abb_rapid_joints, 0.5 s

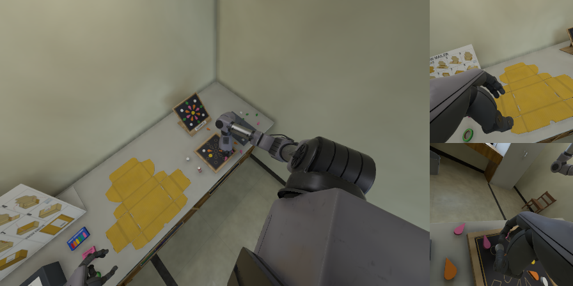R joints -2 31 86 63 -103 -119, 293 -395 809, 0 0 -100, -48 88 0, 6, tips 15 29 109, 22 56 110, 5 45 62, -12 43 56, -28 41 51. L joints -4 31 125 45 -75 16, 440 282 1013, -7 -34 -94, -98 18 1, 50, tips 15 -14 124, 23 -79 125, 5 -79 125, -11 -41 66, -27 -38 59. Torso joints 569. Base. Head -60 65. Camera 190 -53 1660, 21 -37 -90, -87 -50 0
T_ROB_R: MoveAbsJ [-2.3,31.1,85.7,63.4,-102.9,-118.7], vmax, fine, tool0;
T_ROB_R: g_MoveTo 6.2;
T_ROB_R: Set_thumb [15.4,29.4,109.1];
T_ROB_R: Set_index [21.7,56.0,109.8];
T_ROB_R: Set_middle [5.0,45.2,62.4];
T_ROB_R: Set_ring [-11.8,43.1,55.8];
T_ROB_R: Set_little [-27.8,40.6,51.1];
T_ROB_L: MoveAbsJ [-4.5,31.1,124.6,45.5,-75.1,16.3], vmax, fine, tool0;
T_ROB_L: g_MoveTo 50.3;
T_ROB_L: Set_thumb [15.1,-13.9,124.0];
T_ROB_L: Set_index [23.4,-79.0,125.2];
T_ROB_L: Set_middle [5.0,-79.4,124.9];
T_ROB_L: Set_ring [-11.4,-40.5,65.6];
T_ROB_L: Set_little [-27.1,-37.7,59.3];
Set_torso [568.6];
Set_base [0.0,0.0,0.0];
Set_head [-60.2,64.7];

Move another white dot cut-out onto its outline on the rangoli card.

T_ROB_R: MoveAbsJ [-1.4,29.4,82.6,60.7,-102.1,-121.5], vmax, fine, tool0;
T_ROB_R: g_MoveTo 0.0;
T_ROB_R: Set_thumb [16.9,37.8,105.7];
T_ROB_R: Set_index [20.6,48.8,105.2];
T_ROB_R: Set_middle [5.0,45.2,62.3];
T_ROB_R: Set_ring [-11.7,43.1,55.8];
T_ROB_R: Set_little [-27.6,40.7,51.2];
T_ROB_L: MoveAbsJ [-4.5,31.1,124.6,45.5,-75.2,16.3], vmax, fine, tool0;
T_ROB_L: Set_thumb [15.2,-14.2,124.1];
T_ROB_L: Set_index [23.4,-78.5,125.3];
T_ROB_L: Set_middle [5.0,-80.0,124.9];
T_ROB_L: Set_ring [-11.5,-40.5,65.1];
T_ROB_L: Set_little [-27.2,-37.6,59.3];
Set_base [-0.1,-0.2,0.0];
